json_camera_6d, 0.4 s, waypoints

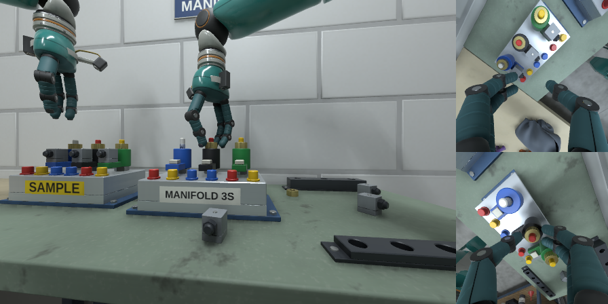R -36 -25 325, -1 100 0, 62 1 78, 30, tips 0 -24 145, 12 23 146, -12 23 147. L -357 -90 318, 0 100 1, 55 1 -83, 45, tips 0 31 145, 12 -31 147, -12 -31 146. Base. Head 6 0. Camera 104, 0 -100 0
{"right": {"position": [-0.036, -0.025, 0.325], "rotation": [-0.784, -0.004, 0.620, 0.620, 0.005, 0.784], "gripper": 0.030, "thumb": [0.000, -0.024, 0.145], "index": [0.012, 0.023, 0.146], "middle": [-0.012, 0.023, 0.147]}, "left": {"position": [-0.357, -0.090, 0.318], "rotation": [0.834, -0.010, 0.551, 0.551, 0.007, -0.834], "gripper": 0.045, "thumb": [0.000, 0.031, 0.145], "index": [0.012, -0.031, 0.147], "middle": [-0.012, -0.031, 0.146]}, "base": [0.000, 0.000, 0.000], "head": [0.103, 0.002]}

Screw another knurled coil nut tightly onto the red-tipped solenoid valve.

{"right": {"position": [-0.034, -0.026, 0.325], "rotation": [-0.978, -0.007, -0.209, -0.209, -0.002, 0.978], "gripper": 0.031, "thumb": [0.000, -0.023, 0.146], "index": [0.012, 0.023, 0.146], "middle": [-0.012, 0.024, 0.147]}, "left": {"position": [-0.357, -0.090, 0.318], "rotation": [0.834, -0.010, 0.551, 0.551, 0.006, -0.834], "gripper": 0.045, "thumb": [0.000, 0.032, 0.145], "index": [0.012, -0.031, 0.147], "middle": [-0.012, -0.030, 0.146]}, "base": [0.000, 0.000, 0.000], "head": [0.103, 0.000]}
